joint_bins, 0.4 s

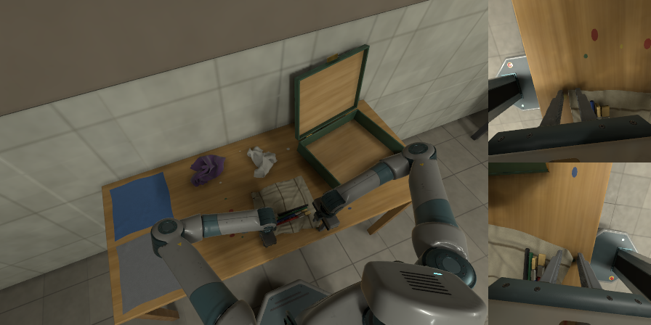R joints 77 43 -111 132 62 -75 5, 402 -187 13, 1 0 -100, -100 0 -1, 38. L joints 77 26 -108 122 67 -77 10, 432 72 13, 0 0 -100, 100 0 0, 31. Torso joints 743. Base. Camera 139 231 1168, 52 -16 -84, -36 -93 -4

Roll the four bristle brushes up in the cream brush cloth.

129 128 129 124 131 129 124 56 129 127 128 125 130 128 125 42 128 128 128 128
